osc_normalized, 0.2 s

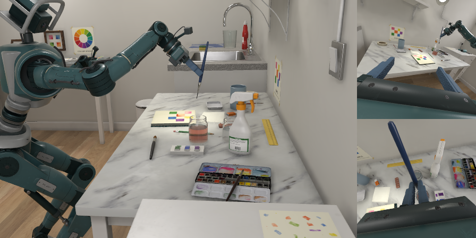R 580 -455 275, 62 -32 -71, -45 -89 1, 9. L 437 326 206, 55 -83 -7, -84 -55 1, 110. Base. Camera -11 -1590 507, 38 87 -31, 91 -41 -3

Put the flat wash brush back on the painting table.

[0.000, 0.000, 0.000, 0.000, 0.000, 0.000, 1.00, 0.000, 0.000, 0.000, 0.000, 0.000, 0.000, -1.00, 0.115, -0.054, 0.040]
